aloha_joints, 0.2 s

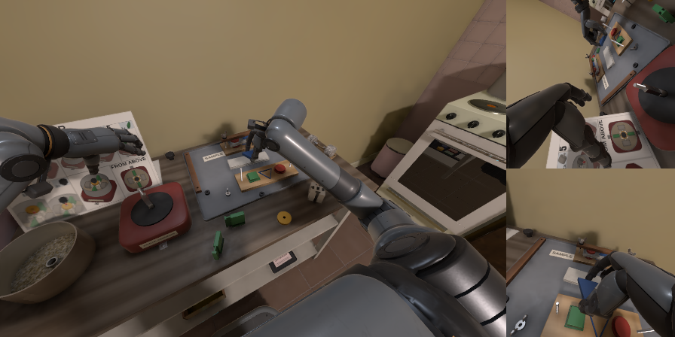R joints 19 47 -10 127 41 -88 59, 560 -226 115, 3 33 -94, 97 -23 -5, 22, tips 17 19 124, 26 72 125, 6 44 70, -13 41 63. L joints 39 60 -21 123 67 -67 -25, 600 158 196, 51 10 -86, -31 95 -8, 96, tips 17 13 122, 29 -106 123, 6 -107 125, -18 -107 121. Torso joints 591. Base. Camera 125 -34 509, 65 -29 -70, -41 -91 0
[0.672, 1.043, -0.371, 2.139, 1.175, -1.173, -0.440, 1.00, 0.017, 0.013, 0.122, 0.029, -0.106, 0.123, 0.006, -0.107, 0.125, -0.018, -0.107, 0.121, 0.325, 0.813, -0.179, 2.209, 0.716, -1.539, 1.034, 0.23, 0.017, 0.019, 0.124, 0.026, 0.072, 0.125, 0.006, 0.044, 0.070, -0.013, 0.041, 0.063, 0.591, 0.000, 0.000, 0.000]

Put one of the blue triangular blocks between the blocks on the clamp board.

[0.673, 1.043, -0.371, 2.139, 1.174, -1.173, -0.440, 1.00, 0.017, 0.013, 0.122, 0.029, -0.106, 0.124, 0.006, -0.107, 0.125, -0.018, -0.107, 0.121, 0.149, 0.845, -0.051, 2.262, 0.766, -1.480, 0.934, 0.08, 0.017, 0.022, 0.123, 0.026, 0.069, 0.124, 0.006, 0.044, 0.070, -0.013, 0.041, 0.063, 0.591, 0.000, 0.000, 0.000]
